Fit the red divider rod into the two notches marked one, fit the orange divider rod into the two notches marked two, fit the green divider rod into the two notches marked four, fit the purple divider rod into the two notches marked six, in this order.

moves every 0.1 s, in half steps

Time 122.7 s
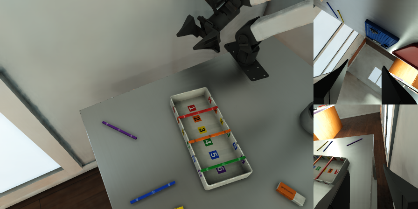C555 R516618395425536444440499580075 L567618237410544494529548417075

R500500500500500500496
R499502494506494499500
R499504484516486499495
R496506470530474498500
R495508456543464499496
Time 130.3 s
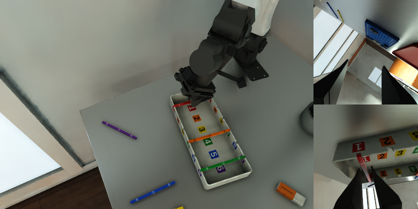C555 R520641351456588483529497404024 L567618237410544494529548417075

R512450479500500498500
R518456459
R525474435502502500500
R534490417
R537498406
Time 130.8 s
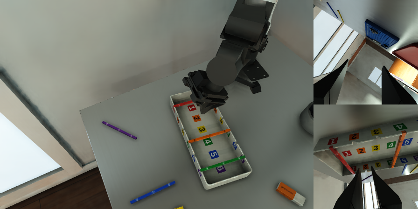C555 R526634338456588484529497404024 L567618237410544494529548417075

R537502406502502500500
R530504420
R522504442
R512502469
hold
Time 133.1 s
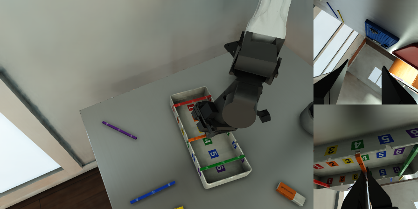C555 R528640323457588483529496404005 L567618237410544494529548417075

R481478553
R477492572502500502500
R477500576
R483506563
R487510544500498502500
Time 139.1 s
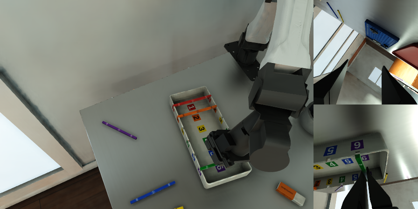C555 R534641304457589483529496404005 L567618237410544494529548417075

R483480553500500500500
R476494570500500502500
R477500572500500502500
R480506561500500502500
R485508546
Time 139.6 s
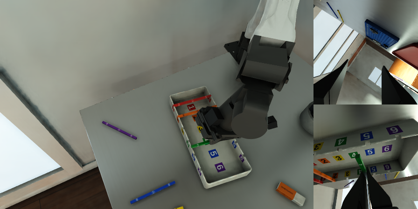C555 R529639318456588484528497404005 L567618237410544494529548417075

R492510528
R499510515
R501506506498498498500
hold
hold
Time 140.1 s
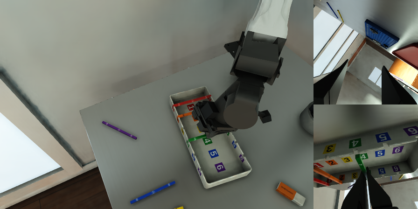C555 R528641323456588484528496404005 L567618237410544494529548417075

R500500498
hold
R500500500
R500502502498496500500
R500506502
R498508502500498500500
R498510500
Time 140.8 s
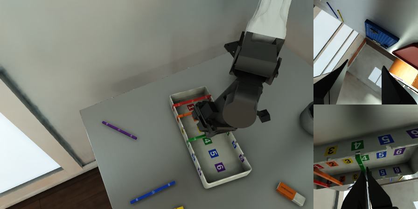C555 R528642323456588483529496404005 L567618237410544494529548417075

R498510498500500502500
hold
hold
R498504500
hold
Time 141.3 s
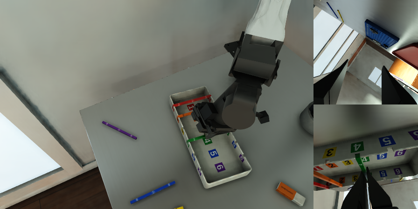C555 R528643323456588483529496404005 L567618237410544494529548417075

hold
R500504500
R502504500500500500519
R502504500
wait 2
R500500498
R500482500
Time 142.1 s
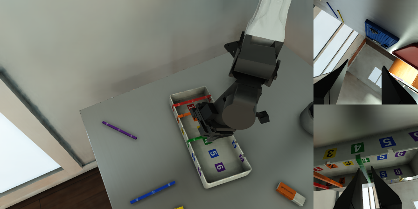C555 R529643323456588483529496404024 L567618237410544494529548417075

R496462501500504498500
R475450507500512498500
R449454511500520500500
R416466520500532500500
R395482524502540500500
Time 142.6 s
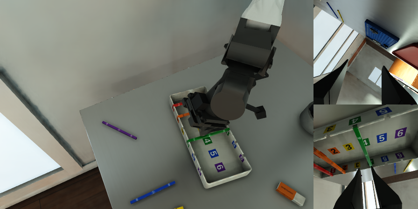C555 R520634325455588488518496402024 L567618237410544494529548417075

R381490527502546500500
R381494525502546500500
R381498527502546500500
R383502529502546500500
R391510527502544500500
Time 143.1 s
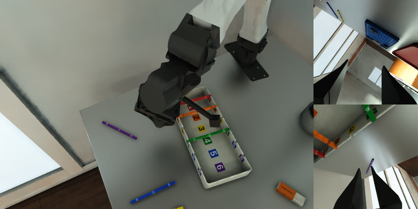C555 R493633330453588505483497402024 L567618237410544494529548417075

R399516524502540498500
R406526522502538498500
R416530520502534498500
R432532518502528500500
R448526515502520500500
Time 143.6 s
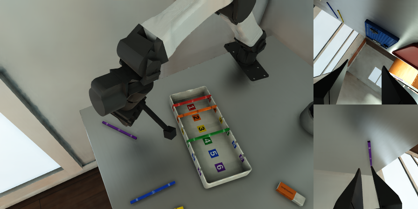C555 R472638334457589518456497410024 L567618237410544494529548417075

R470518511502512500500
R487508505
hold
hold
R489518496
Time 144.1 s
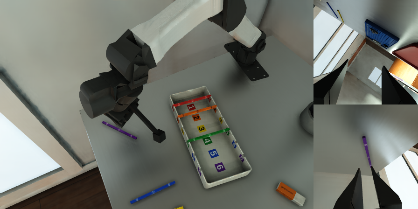C555 R468640336459589520452498412024 L567618237410544494529548417075

R479534490500500502500
R479544490
R485542495
R492532500502500500500
hold
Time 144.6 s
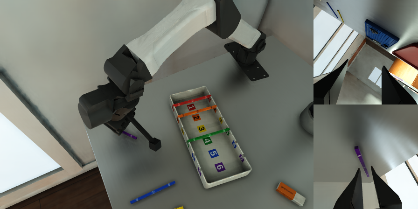C555 R465648334458589520452497412024 L567618237410544494529548417075

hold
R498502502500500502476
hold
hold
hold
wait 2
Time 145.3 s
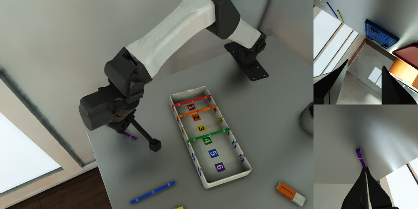C555 R465649334458588521452497412005 L567618237410544494529548417075

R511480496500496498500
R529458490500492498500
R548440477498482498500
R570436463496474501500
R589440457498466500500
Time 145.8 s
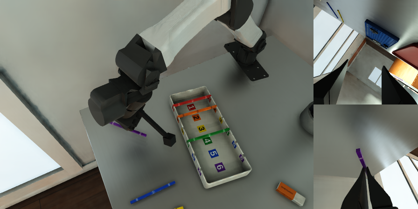C555 R475639329457589514462497407006 L567618237410544494529548417075

R599448457498464502500
R609462454500462502500
R614476451498460500500
R618490448498458500500
R618500448498456500500
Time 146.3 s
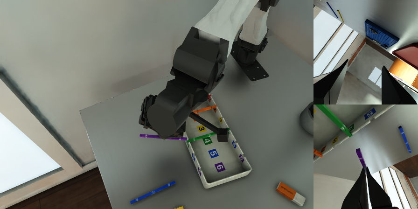C555 R500632318454589500493496400005 L567618237410544494529548417075

R618504450500458500500
R617504453500458500500
R617502453498458500500
R610502458498462502500
R589506467499474504500
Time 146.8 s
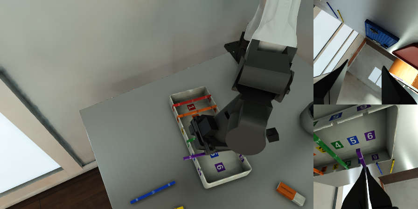C555 R527634307456588485524495403005 L567618237410544494529548417075

R565510478501486506500
R540516485501494504500
R524520487500498498500
R512518491
R505510495
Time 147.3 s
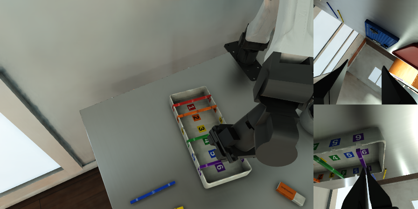C555 R534637305456588484529496404005 L567618237410544494529548417075

hold
hold
R503504495
R507506494
R505508495498500498500
R502508498
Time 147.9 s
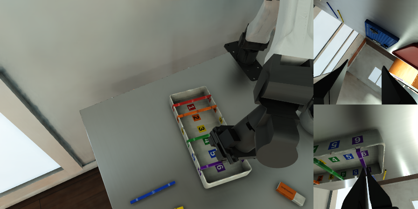C555 R535638304457588483529496404005 L567618237410544494529548417075

R502510498
R500510498500500500500
R500508498
hold
hold
hold
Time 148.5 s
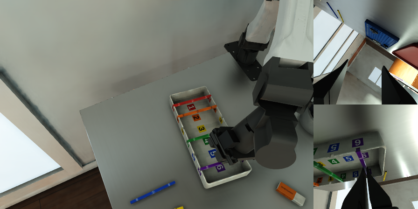C555 R535639304457589483529496404005 L567618237410544494529548417075

R500506498
R500508498500500500519
hold
R500504498
hold
R500500498
R500482500
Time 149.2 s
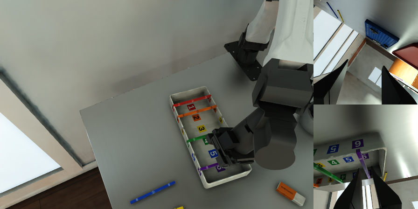C555 R535640304457589483529496404024 L567618237410544494529548417075

R502460502
R506438507
R510428516
R514424538500502500500
R516426556502502502500
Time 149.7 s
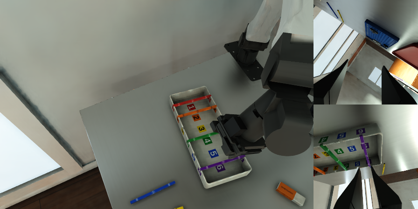C555 R537627307457589483529496404024 L567618237410544494529548417075

R516438558
R516456548
R510476529
R505490513
hold
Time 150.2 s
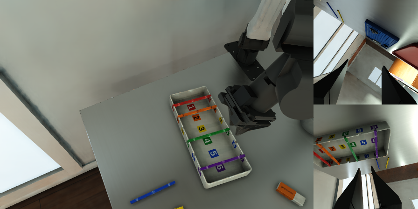C555 R539618316456589484529497404024 L567618237410544494529548417075

hold
hold
hold
hold
hold
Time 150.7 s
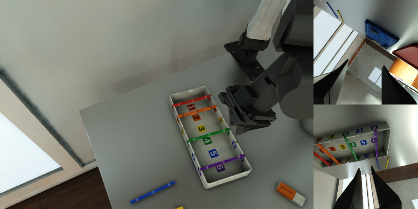C555 R539618316456589484529497404024 L567618237410544494529548417075

hold
hold
hold
hold
hold
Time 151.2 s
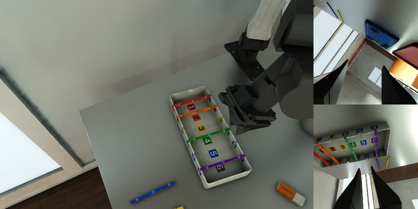C555 R539618316456589484529497404024 L567618237410544494529548417075

done
